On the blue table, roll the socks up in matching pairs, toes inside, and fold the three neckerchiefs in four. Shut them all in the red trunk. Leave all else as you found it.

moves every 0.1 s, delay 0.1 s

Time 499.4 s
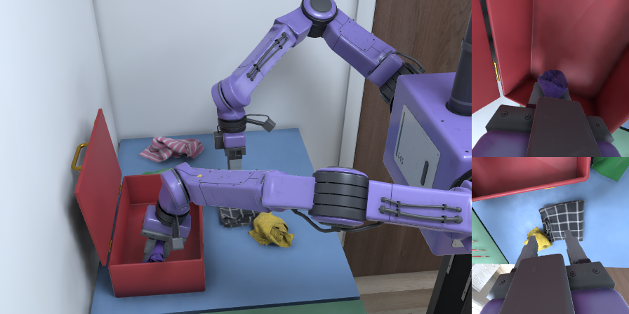C535 R497693506502599483490517598056e551613573 L451709453464593499593536504023e540633413

L500508501
L500508501
L500507500
L499507500
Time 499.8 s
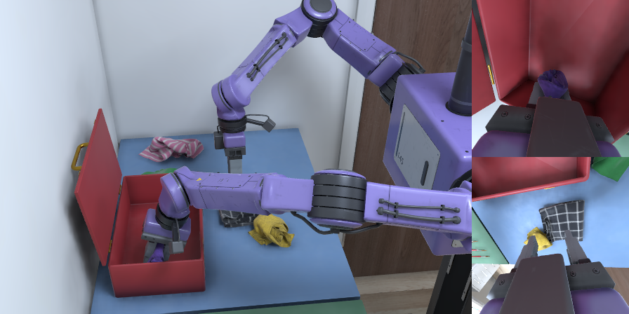C535 R497693506502599483490517598056e551613573 L451711453464593499593536504023e540635413

L499507500
L499508500500500499500
L500508500
L500508500
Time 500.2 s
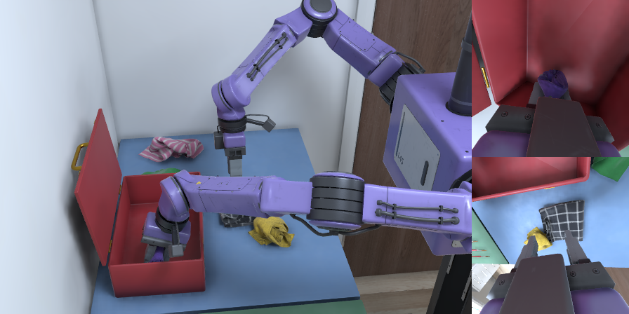C535 R497693506502599483490517598056e551613573 L451714453465594499593535504023e540637414

L500507501
L499508501
L499508501
L499508500
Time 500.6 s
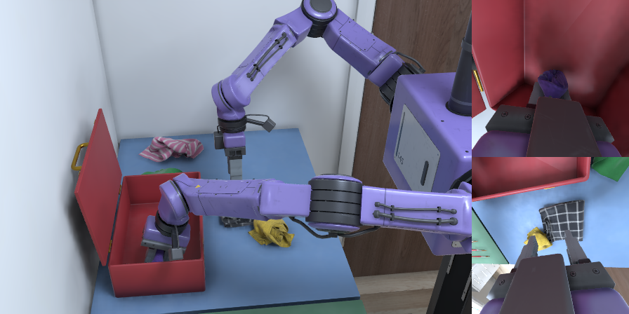C535 R497693506502599483490517598056e551613573 L450716453465594499594535504023e539639415

L500507500
L500507500500500499500
L500507500
L499506500
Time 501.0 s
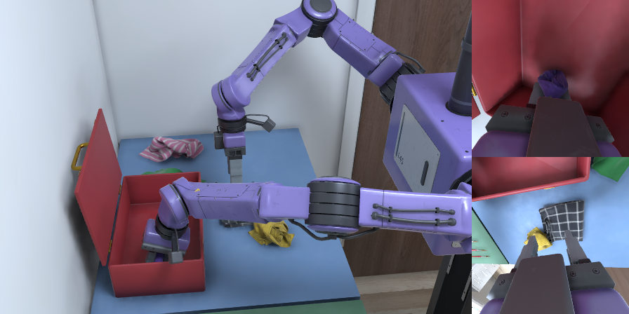C535 R497693506502599483490517598056e551613573 L450718453465594499594535504023e539640415

hold
hold
L500501500
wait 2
L498500500500500501510
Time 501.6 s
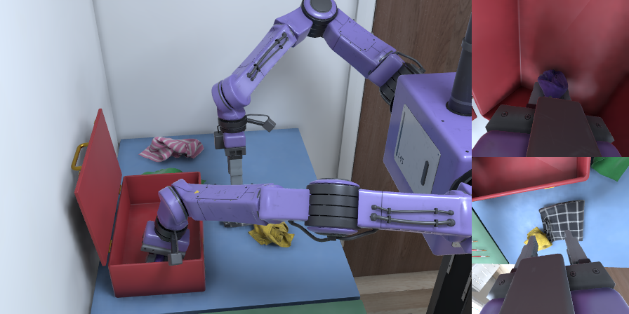C535 R497693506502599483490517598056e551613573 L450720453466594498594534504023e539641416

L495498500500500501521
L494499500
L493500500500500500511
L491499500500500501500
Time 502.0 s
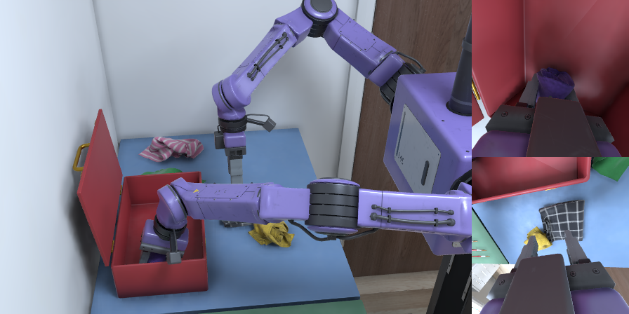C535 R498693506502599483490517598056e551613573 L449719453465594498594535504045e539642417

L492499500500500501511
L491498500
L492499500500500501508
L494498500
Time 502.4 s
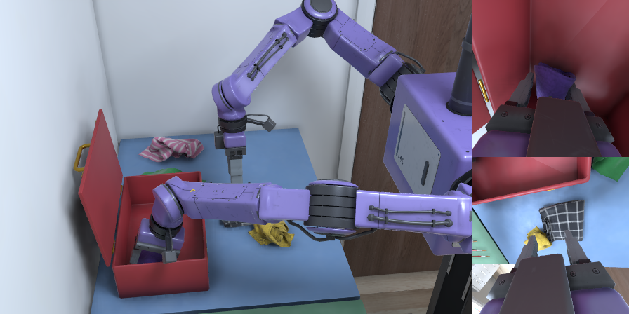C535 R498693506502599483490517598056e551613573 L447718453465594498594535504066e539644419

L498498501500500501508
L501497501
L504496501
L505486500
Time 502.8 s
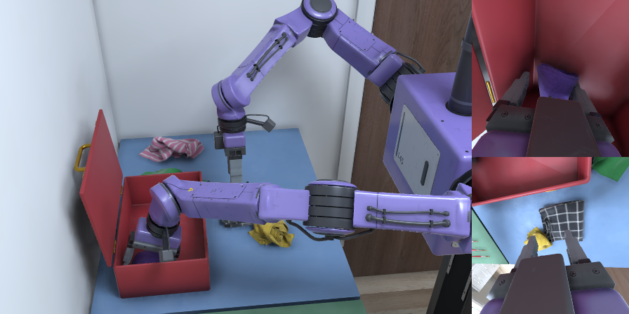C535 R497693506502599483490517598056e551613573 L446717453465594498593535504082e539644420

L506475500
L507466500
L508463500
L511460504500500499500e505472488
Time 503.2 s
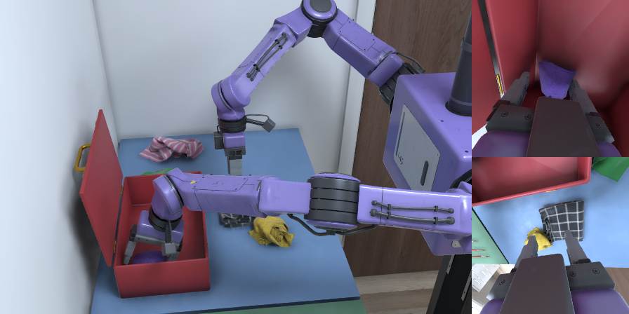C535 R497693506502599483490517598056e551613573 L448709453464593498593536504082e540636416

L515457508500500498500
L518454511500500497500
L518455512500500497500
L514466509
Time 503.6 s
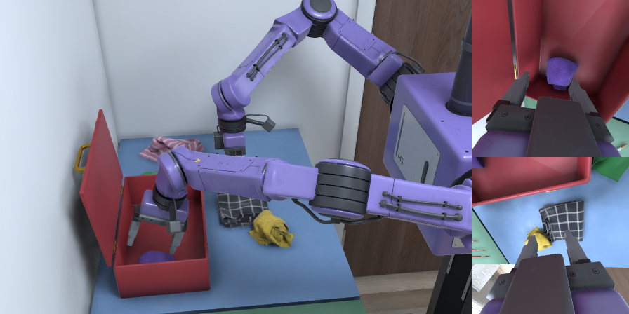C535 R497693506502599483490517598056e551613573 L452696456466594498594534504082e542626414

hold
hold
hold
hold
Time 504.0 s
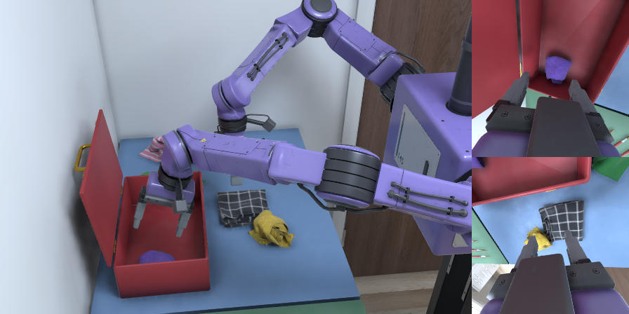C535 R497693506502599483490517598056e551613573 L455689457467594498594533504082e543623414

hold
hold
hold
hold
R501505496502500500500 L516499500503498497503
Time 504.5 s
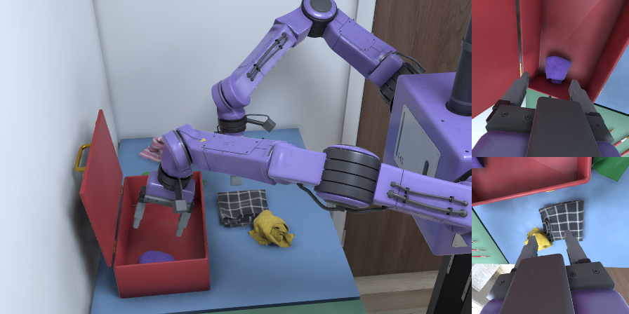C535 R497693506502599483490517598056e551613573 L455689457467594498594533504082e543623414

R502509492504500501500 L533498500505496495506
R502513489505500501500 L547496499507494493500e512474467
R503514487506500501500 L553496498508493492503
R503515488506501501500 L554496498509493491500
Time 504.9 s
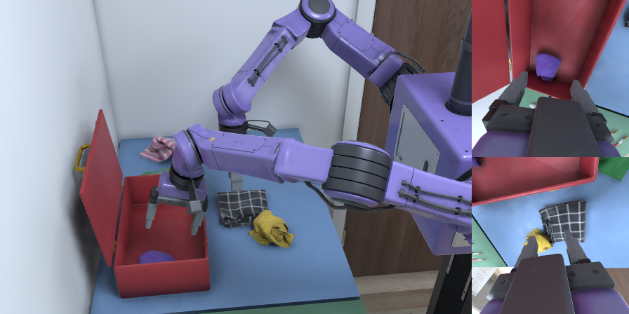C535 R498697503502599488490513599056e549612569 L467688457473596503596527511091e546616405

R503515488506501501497 L554497499509493490503
R502515488506500501500 L554497499508493490500
R502515488506500501500 L555498500508493490500
R502516491506500501500 L554503501508492491500e516487475
